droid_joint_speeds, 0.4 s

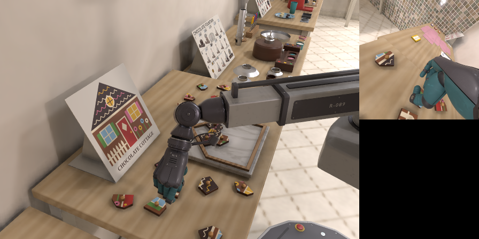R joints -56 85 126 34 -69 -68, 332 593 68, 0 0 -100, -43 90 0, 11, tips 17 27 104, 17 69 105, 6 36 87, -9 31 78, -18 32 70. Torso joints 670. Base. Camera -93 1014 721, 59 -59 -55, -69 -72 4

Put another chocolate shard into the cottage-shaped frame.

[0.00, 0.00, 0.000, 0.00, 0.00, 0.00, 0.89, 0.000, 0.000, 0.000, 0.000, 0.000, 0.000, 0.000, 0.000, 0.000, 0.000, 0.000, 0.000, 0.000, 0.000, 0.000, 0.000, -0.188, -0.019, 0.000]
